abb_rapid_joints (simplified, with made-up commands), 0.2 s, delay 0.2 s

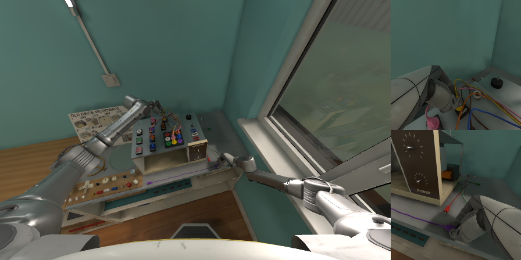R joints 26 38 -73 61 -28 9 118, 556 -161 776, -14 48 -86, 96 27 0, 0, tips 17 39 134, 17 61 135, 7 48 68, -11 47 60. L joints 40 36 -35 80 49 -50 41, 784 216 1051, 2 -44 -90, -100 0 -2, 0, tips 17 -40 135, 17 -61 137, 7 -49 68, -11 -46 60. Torso joints 940. Base. Head 0 49. Camera 133 0 1636, 66 0 -75, 0 -100 0
T_ROB_R: MoveAbsJ [25.9,37.6,-72.7,61.4,-28.4,8.5,118.2], v10, fine, tool0;
T_ROB_R: g_MoveTo 0.0;
T_ROB_R: Set_thumb [16.6,38.7,134.4];
T_ROB_R: Set_index [17.2,61.3,135.4];
T_ROB_R: Set_middle [7.3,48.4,67.9];
T_ROB_R: Set_ring [-10.7,46.9,60.2];
T_ROB_L: MoveAbsJ [40.1,36.1,-35.0,79.6,48.8,-50.3,41.1], v10, fine, tool0;
T_ROB_L: g_MoveTo 0.0;
T_ROB_L: Set_thumb [16.7,-39.8,134.8];
T_ROB_L: Set_index [17.1,-61.2,136.6];
T_ROB_L: Set_middle [7.2,-48.5,67.8];
T_ROB_L: Set_ring [-10.7,-46.2,60.1];
Set_torso [940.2];
Set_base [0.0,0.0,0.0];
Set_head [0.0,48.7];

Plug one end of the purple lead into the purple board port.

T_ROB_R: MoveAbsJ [25.7,37.5,-72.5,61.3,-28.5,8.5,117.9], v10, fine, tool0;
T_ROB_R: Set_thumb [18.1,56.1,128.4];
T_ROB_R: Set_index [20.3,43.7,128.5];
T_ROB_R: Set_middle [7.2,48.1,68.0];
T_ROB_R: Set_ring [-10.6,46.2,60.5];
T_ROB_L: MoveAbsJ [39.4,36.2,-34.9,80.4,48.4,-50.2,41.4], v30, fine, tool0;
T_ROB_L: Set_thumb [20.5,-73.5,119.2];
T_ROB_L: Set_index [24.2,-26.5,119.4];
T_ROB_L: Set_middle [7.1,-48.5,68.4];
T_ROB_L: Set_ring [-10.6,-46.0,60.3];
Set_head [-0.1,48.7];
